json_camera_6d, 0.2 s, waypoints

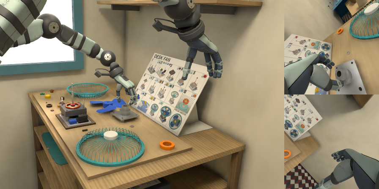R 153 -53 720, -4 95 30, 86 -12 50, 81, tips 13 -10 103, 18 89 104, 3 90 105, -11 90 102. L -73 29 1175, -4 95 30, -91 -16 37, 46, tips 13 -10 104, 20 -68 105, 5 -68 105, -8 -34 56. Base. Camera 469, 4 -95 -30
{"right": {"position": [0.153, -0.053, 0.720], "rotation": [-0.516, -0.274, 0.812, 0.856, -0.120, 0.503], "gripper": 0.081, "thumb": [0.013, -0.010, 0.103], "index": [0.018, 0.089, 0.104], "middle": [0.003, 0.090, 0.105], "ring": [-0.011, 0.090, 0.102]}, "left": {"position": [-0.073, 0.029, 1.175], "rotation": [-0.404, 0.257, -0.878, -0.914, -0.157, 0.375], "gripper": 0.046, "thumb": [0.013, -0.010, 0.104], "index": [0.020, -0.068, 0.105], "middle": [0.005, -0.068, 0.105], "ring": [-0.008, -0.034, 0.056]}, "base": [0.000, 0.000, 0.000]}

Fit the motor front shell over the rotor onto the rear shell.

{"right": {"position": [0.153, -0.053, 0.720], "rotation": [-0.516, -0.272, 0.812, 0.856, -0.120, 0.503], "gripper": 0.081, "thumb": [0.013, -0.010, 0.103], "index": [0.018, 0.089, 0.104], "middle": [0.003, 0.090, 0.105], "ring": [-0.011, 0.090, 0.102]}, "left": {"position": [-0.074, 0.043, 1.179], "rotation": [-0.405, 0.257, -0.877, -0.913, -0.157, 0.375], "gripper": 0.045, "thumb": [0.013, -0.010, 0.104], "index": [0.020, -0.068, 0.105], "middle": [0.005, -0.069, 0.105], "ring": [-0.008, -0.034, 0.056]}, "base": [0.000, 0.000, 0.000]}
